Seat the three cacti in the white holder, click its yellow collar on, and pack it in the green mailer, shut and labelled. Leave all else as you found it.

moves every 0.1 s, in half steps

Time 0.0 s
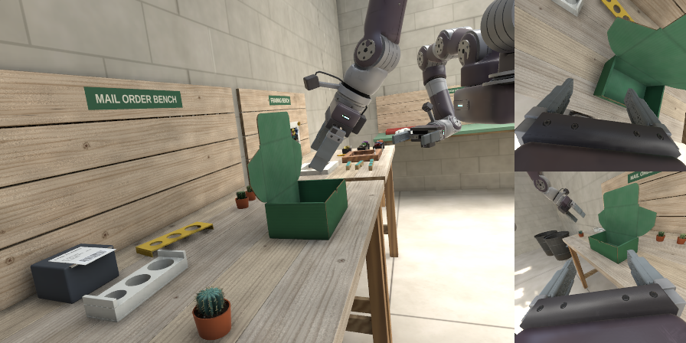C508 R619528516413507451450496587094e671460568 L528521428450579535523473594094e585412406

R501498499500500500472 L500498497
R497510508507502496500 L489496489499494501500
R494526525516508490500 L472490475499482504500
R490546547527514482500 L449484455497468506500
R489562565538518473500 L431478436496454507500
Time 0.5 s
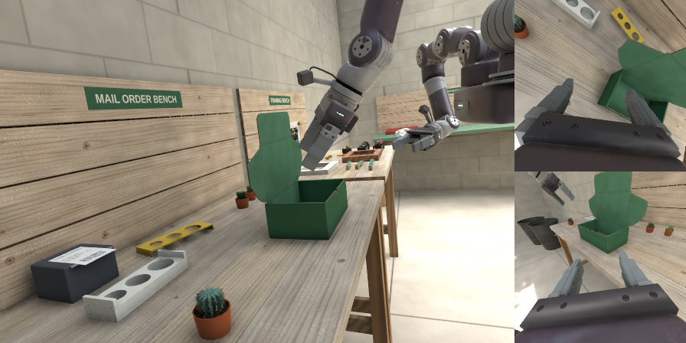C508 R617535524412523459456488589066e671458568 L520518421442578524507475597094e586413405

R490570578544520468500 L432480429499444504500
R497572588547520465500 L442482428501440499500
R508570593544518462500 L473496448507444484500
R520566596542518458500 L509514475516454467500
R530560598542516455500 L531524492520460460500
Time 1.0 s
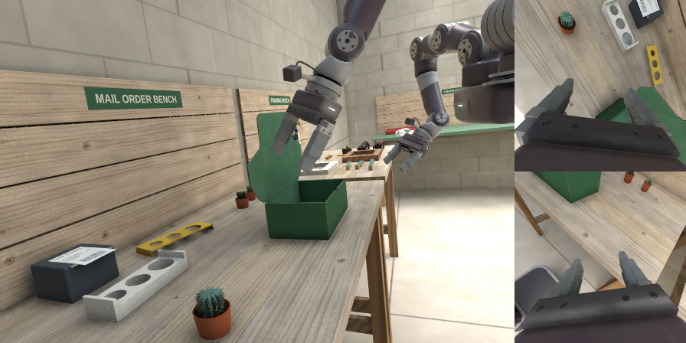C508 R618554548423563491462466586066e664452567 L512518409449586502457473586094e587417406

R538554598538516453500 L538524493518462459500
R549546595534516449500 L541518499517460458500
R558538592530516445500 L540510509518460459500
R565530585523516443500 L531500531527462462500
R571520574516518442500 L517488557537464469500
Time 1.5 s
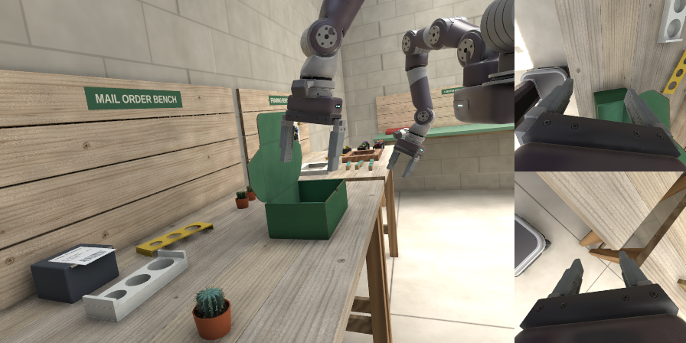C508 R633565573461590519457463582066e657445564 L522521413482598509422480559094e582417406

R562510551504520442500 L501478572542468477500
R551502526492522446500 L490470581545474483500
R530496496479522459500 L484468572541482487500
R504492465469520475500 L489474551531488492500
R490490448463518483500 L491478534523492497500
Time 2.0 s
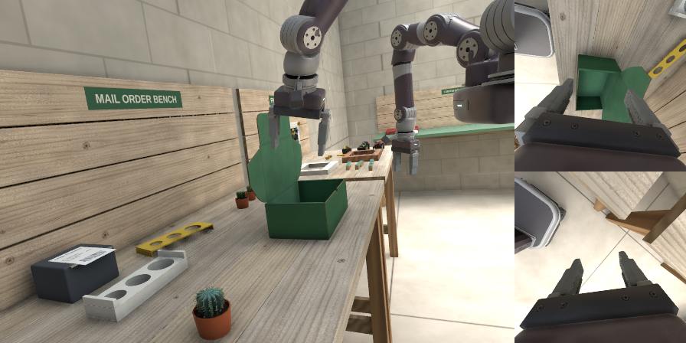C508 R641566573498600506464494593066e646440560 L519515431491592539410476535094e578418406

R477486441459518487500 L494486520514496500500
R460482435455520491500
R428480448462520504500 L500498500503500500500
R400480473476520518500
R384482494487518530500
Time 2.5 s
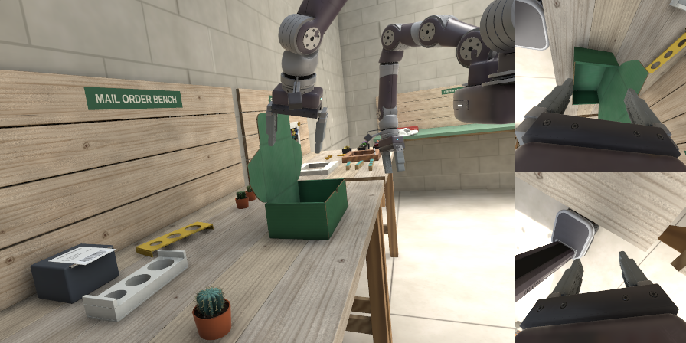C508 R622562562493597476480522595066e636440557 L518513434490590543409474533094e578418406

R383482504494514537500
R383478513500514540500
R383474521503514540500
R384468525506514540500
R388464530508512542500
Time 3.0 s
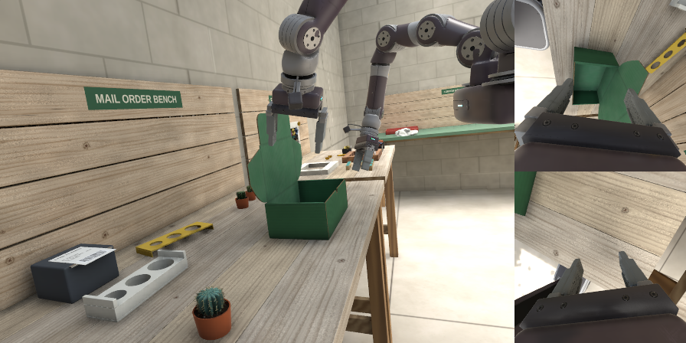C508 R591555567458589480485514598066e630441554 L518513433490590543409474533094e578418406

R394462535513512541500
R401460539514514540500
R418462534513512533500
R441470525511508525500
R465482516507506516500
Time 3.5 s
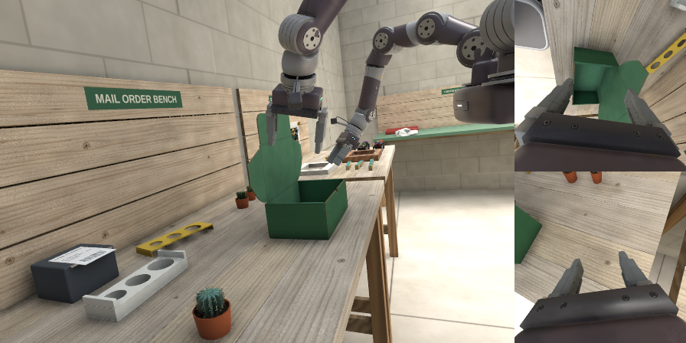C508 R569547575433574494491501600066e626443551 L518513433490590543409474533094e578418406

Re490498516 Le479478501
R501496501500500503500
R503498500
hold
hold
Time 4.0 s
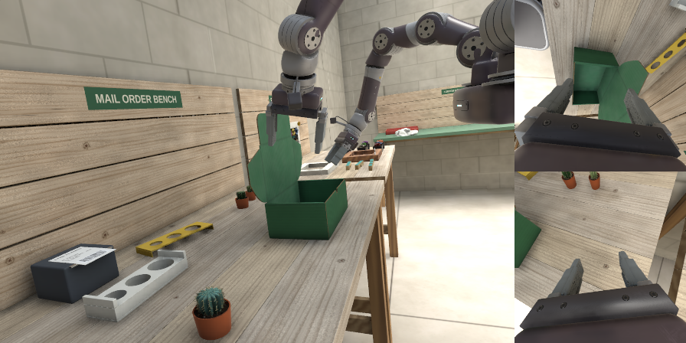C508 R568546576432573494492500600066e626443551 L518513433490590543409474533094e575415406

hold
hold
R501498496 L503498497
L504498496
R503496497
hold
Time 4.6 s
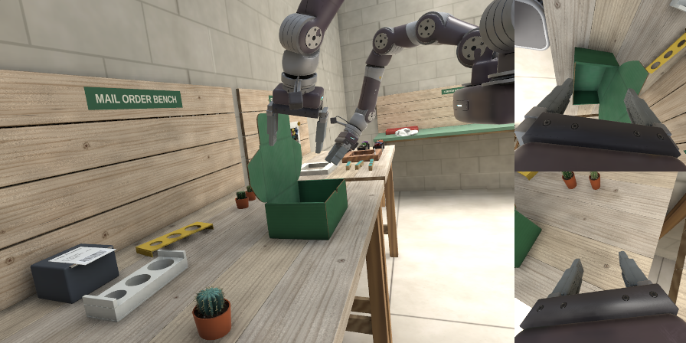C508 R568546575432573494492500600066e626443551 L519513433490590543409474533094e575415406

hold
B501500501
B508502506
B519505515
B531509525
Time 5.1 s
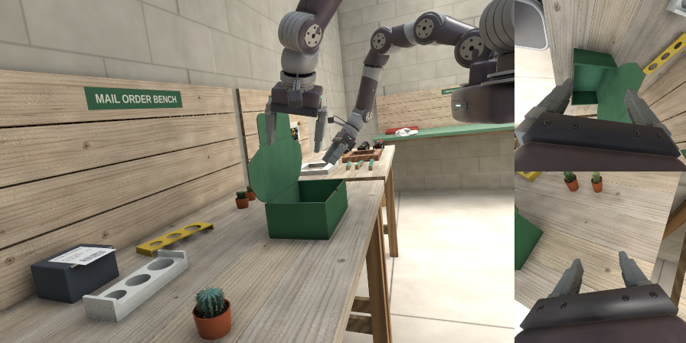C508 R563545574432573493490500599066e620443551 L517513431489590543409474531094e572415405

B542512534
B549514540
B554515545
B555516546
B553516544
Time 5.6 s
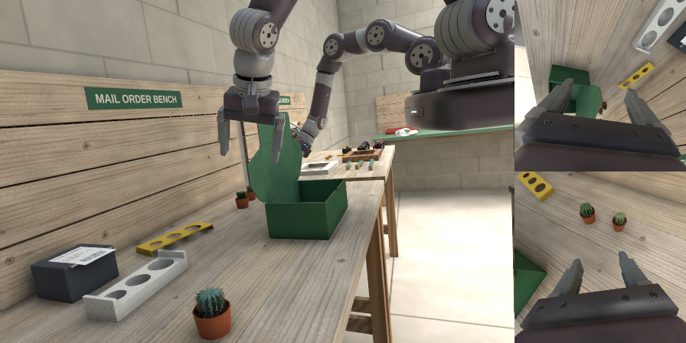C508 R515546562434573483475500597066e576443548 L491514413483590541405474517094e551415396

B548514539
B540511532
R507496499 B530508525
B517505515
hold
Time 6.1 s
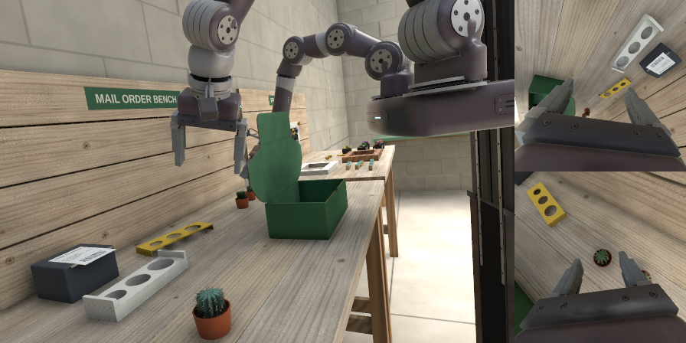C508 R482546548437574476464500593066e546443541 L474514397479590539404474506094e538415387

hold
hold
hold
hold
hold
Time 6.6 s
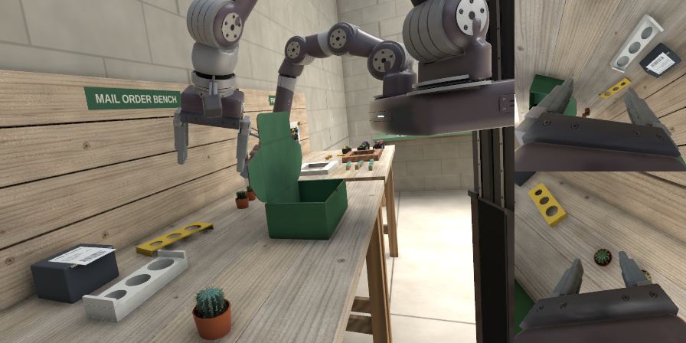C508 R483546548436573476464500593066e545443541 L476513398478590539404474506094e537415387

hold
hold
hold
hold
R492516497
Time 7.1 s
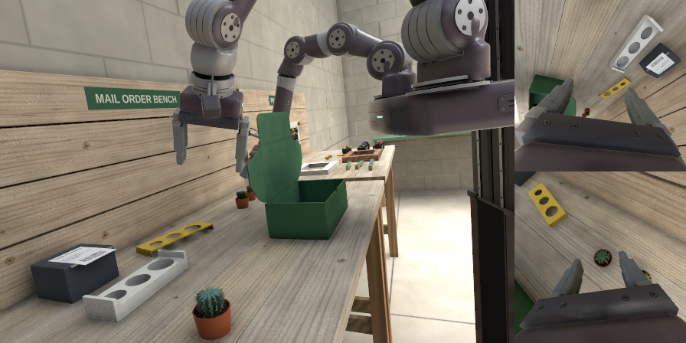C508 R483546548436573476464500593066e545443541 L476513398478590539404474506094e538415387

R482532493
R477542491500502500500
R480544491
R483544491
R484540493
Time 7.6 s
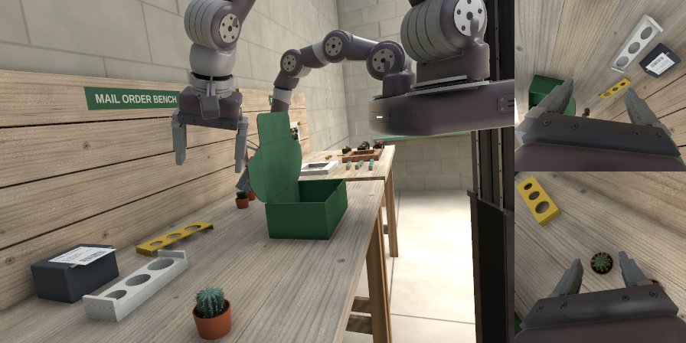C508 R477557546436573476465501594066e541454540 L475513398478590539404474506094e538415387

R487534493
R490528496
R494514497
hold
hold
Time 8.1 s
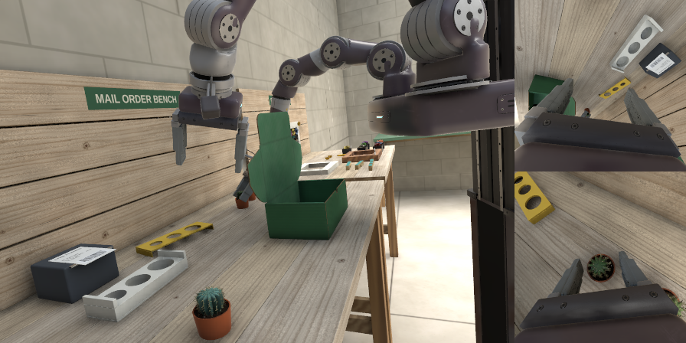C508 R475564545436573476465500594066e539461539 L475513398478590539404474506094e538415387

R503498500
R503498500500500500497
hold
R501498499500500500497
hold
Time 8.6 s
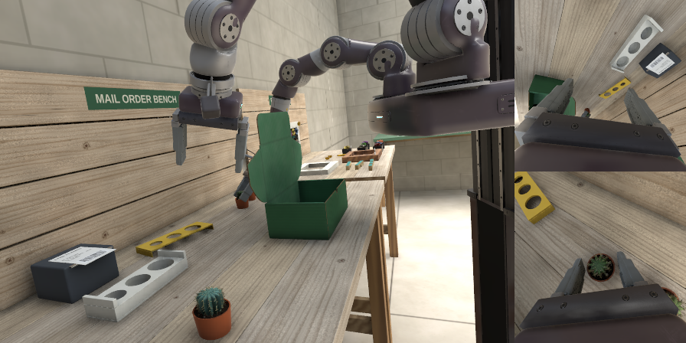C508 R475564545436573476465500594060e539461539 L475513398478590539404474506094e538415387

R501498499501500501497
hold
R503498500500500500497
hold
R501498499500500500497
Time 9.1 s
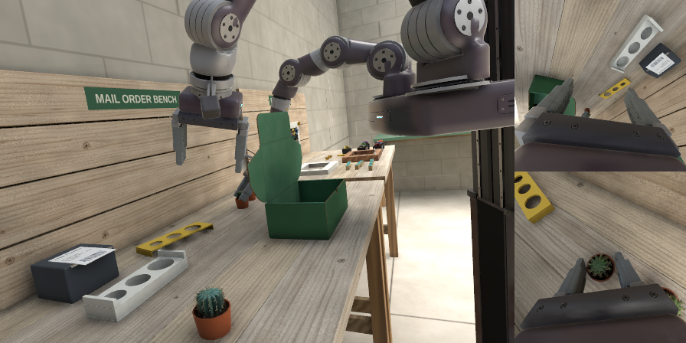C508 R475564546436573476465500594054e539461539 L475513398478590539404474506094e538415387

hold
R501498499500500500497
hold
hold
hold
R503476500
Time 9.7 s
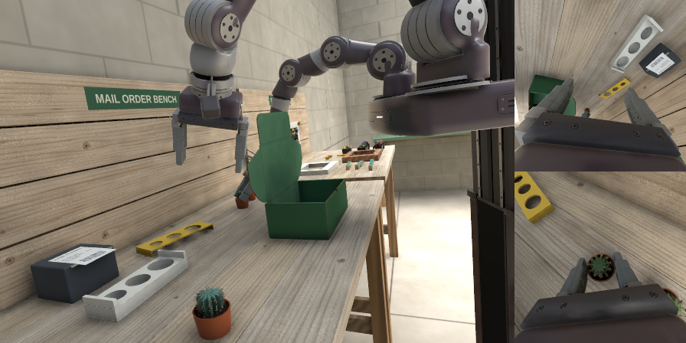C508 R475564545436573476465500594049e539461539 L475513398478590539404474506094e538415387

R506456500
R520446497
R540448492
R566464487
R583486485
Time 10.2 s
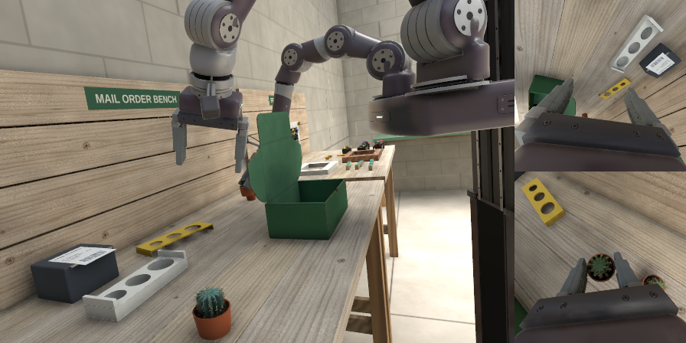C508 R483552544436573477465500594049e543448539 L475513398478590539404474506094e538415387

R575496487
R552498490
R527500493
R508500497
hold
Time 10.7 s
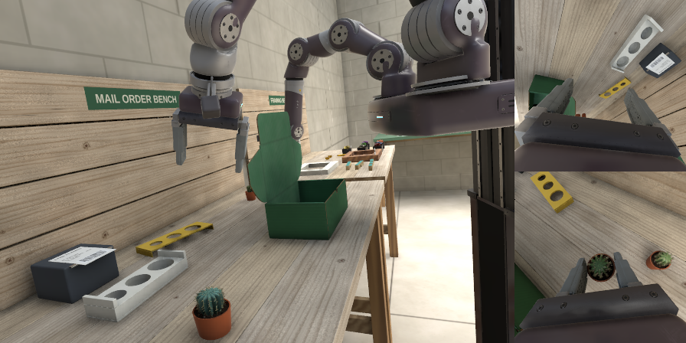C508 R495552542436573476465500594049e548445541 L475513398478590539404474506094e537415387

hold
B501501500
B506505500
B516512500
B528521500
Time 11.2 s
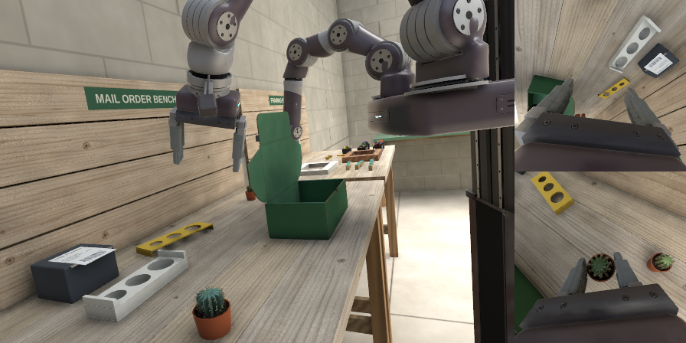C508 R492552541436573476465500594049e545445539 L473513397478590538404474506094e534415386

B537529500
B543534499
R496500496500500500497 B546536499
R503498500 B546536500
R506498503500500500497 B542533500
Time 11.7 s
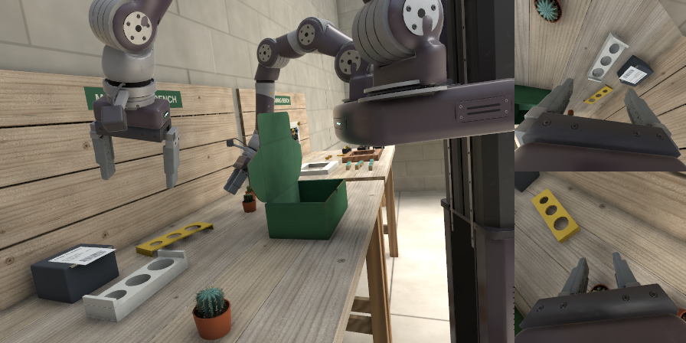C508 R465553526436573476465500594045e520445526 L446514382479590539404474506094e509415372

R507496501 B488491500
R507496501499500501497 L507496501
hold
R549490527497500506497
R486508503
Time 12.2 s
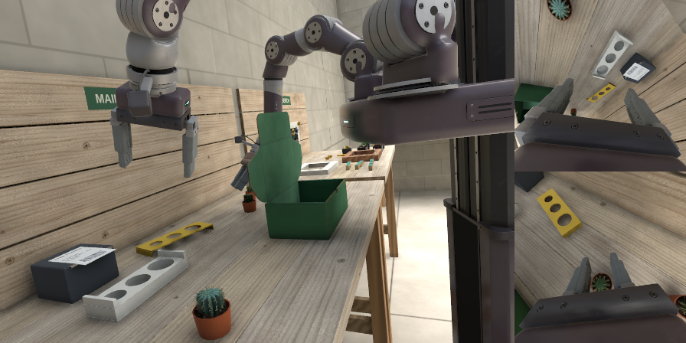C508 R477550531434571475465500594036e525445529 L458509386476589538404471506094e516413375

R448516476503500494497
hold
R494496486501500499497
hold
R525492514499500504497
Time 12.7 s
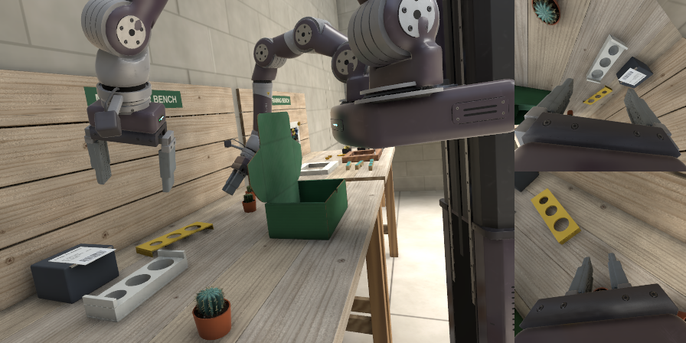C508 R468552527437574476465500594030e523445528 L448514382479590539404474506094e512415373

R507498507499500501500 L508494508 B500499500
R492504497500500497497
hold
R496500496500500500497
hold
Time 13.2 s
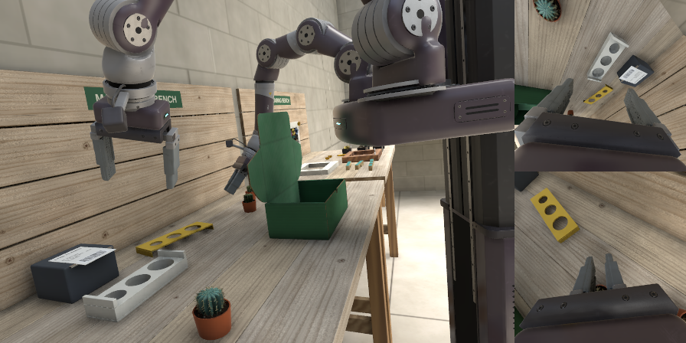C508 R468553528437574476465501594021e522445528 L448514384479590539403475506094e511416374

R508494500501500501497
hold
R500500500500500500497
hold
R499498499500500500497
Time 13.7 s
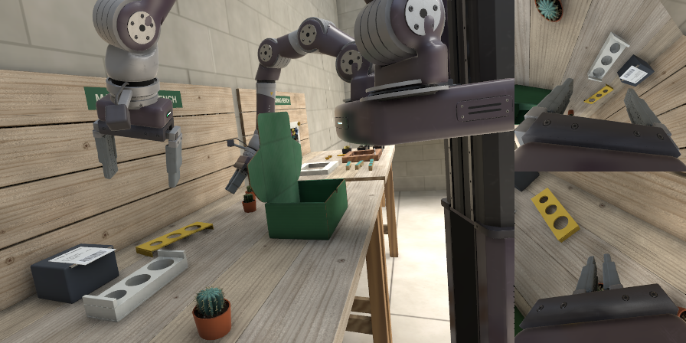C508 R469553528436573476465500594015e522445528 L449514384478590539404474506094e511416374

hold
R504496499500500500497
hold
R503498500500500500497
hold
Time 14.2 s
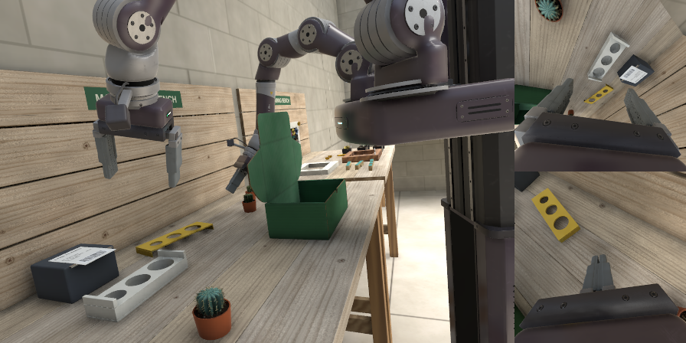C508 R469552528436573476465500594002e522445527 L449514384478590539404474506094e511416374

R507496501500498500540
R521488504500492500540
R540478509500486503540
R558470516500480503528
R569472518500478500500
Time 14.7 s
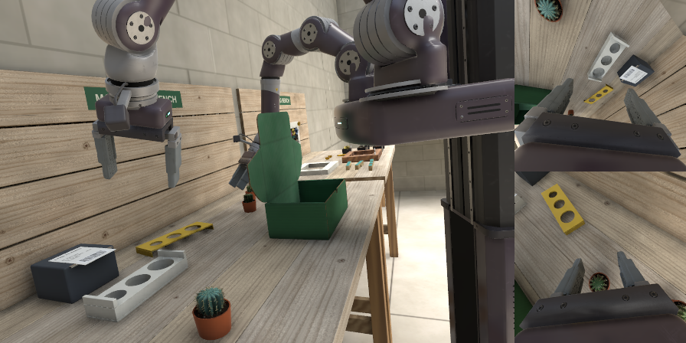C508 R476548530438573471456499590065e528441531 L449514384478590539404474506094e511416374

R574480520500476500500
R565490517500478500500
R549496513500484500500
R530500507500490500500
R514500503
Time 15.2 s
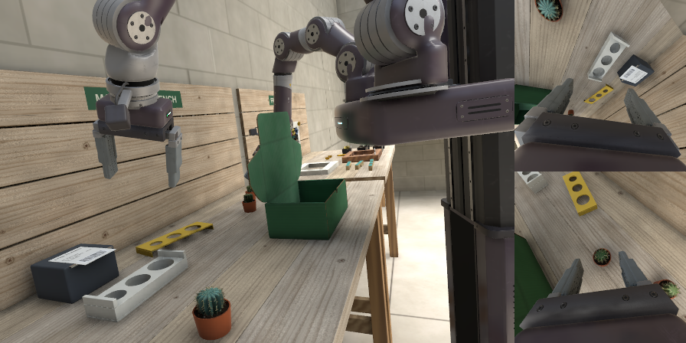C508 R491546535443573461442499582065e537439538 L449514384478590539404474506094e511416374

hold
R503498497
hold
R496504496
R486520489499500499500
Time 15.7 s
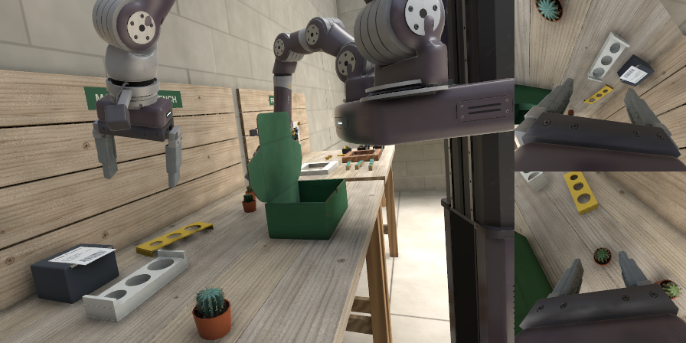C508 R490547534444573461442499581065e536440538 L449514384478590539404474506094e511416374

R477534483
R473542482
R476546482
R482544484
R486538489
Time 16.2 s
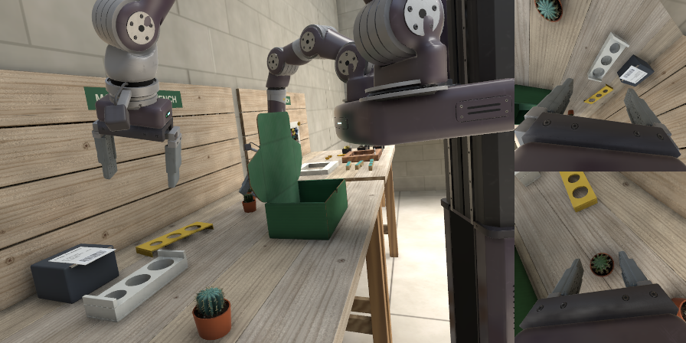C508 R484559530445573460442500581065e530450537 L449514384478590539404474506094e511416374

R489534491
R493526493
hold
hold
hold
R501498499
